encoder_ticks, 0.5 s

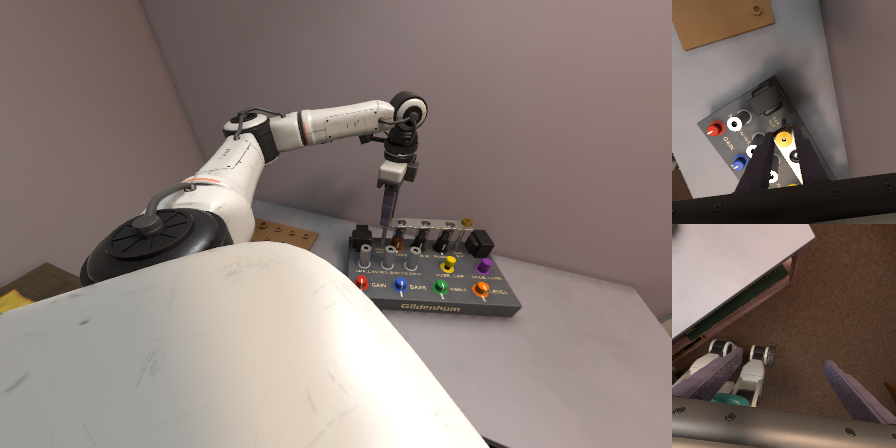R joints 110 63 -77 123 -65 110 -114, 330 -260 1092, 0 0 -100, 0 -100 0, 128. L joints 89 71 -81 95 -90 98 -31, 452 425 970, 0 0 -100, 81 58 0, 31. Torso joints 360. Base. Head 62 40. Camera 110 75 1339, 36 68 -64, 88 -47 0
3297,2762,1168,3448,1311,3295,748,128,3064,2852,1125,3124,1027,3162,1701,31,360,0,0,2048,2753,2503

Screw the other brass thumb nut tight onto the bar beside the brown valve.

3300,2761,1169,3445,1314,3297,748,128,3085,2850,1102,3121,1034,3162,2405,31,358,0,0,2048,2753,2503
